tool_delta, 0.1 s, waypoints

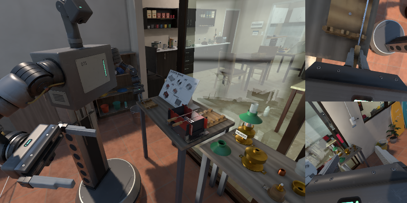R -172 243 228, 98 17 -2, -6 21 -98, 110. L -142 614 1252, 20 91 -37, -88 0 -47, 13. Base. Camera 634, -2 45 89, 100 4 0

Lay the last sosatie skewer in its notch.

R499500501 L509500482500500500487 B499500500
